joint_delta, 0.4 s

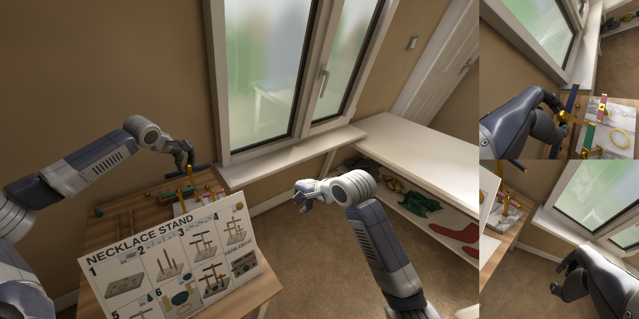R joints 41 40 -53 108 32 -91 10, 504 -165 930, 0 0 -100, 95 30 0, 11, tips 15 29 124, 15 65 125, 6 43 74, -10 40 66, -22 39 60. L joints 50 85 -82 81 74 -62 16, 609 239 985, -1 0 -100, -96 27 1, 30, tips 15 -25 124, 24 -69 126, 6 -69 125, -10 -41 64, -22 -40 58. Torso joints 562. Base. Head 4 39. Camera 119 7 1434, 77 6 -63, 7 -100 0

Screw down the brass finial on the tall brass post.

R500500500501499500501500t500500500i500499500m500500500l501500499 L430480518538270324926489t500495500i500507500m500505500r500500501l501501502
